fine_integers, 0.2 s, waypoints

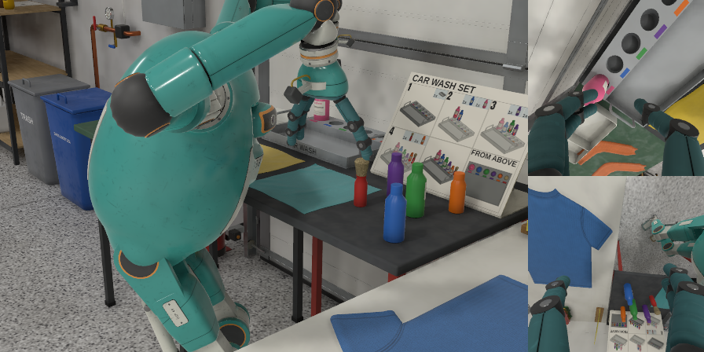R 289 -429 1115, 14 16 -98, -77 63 0, 126, tips 0 -75 146, 12 74 147, -12 74 147. L 342 682 991, -3 4 -100, -23 -97 -3, 51, tips 0 34 145, 12 -33 146, -12 -35 147. Base. Camera 218 -1568 1468, -3 94 -34, 100 3 -1
28876,-42908,111465,-12603,26604,1339,12610,0,-7489,14559,1151,7363,14674,-1152,7363,14674,34235,68248,99080,-30815,3663,516,5089,0,3422,14507,1152,-3297,14647,-1151,-3456,14661,0,0,0

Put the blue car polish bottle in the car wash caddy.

28897,-42912,111463,-12412,26731,1317,12610,0,-7487,14560,1152,7360,14675,-1151,7360,14675,35430,62284,99080,-30869,3664,531,5269,0,3507,14490,1152,-3415,14636,-1152,-3512,14691,-44,-29,2
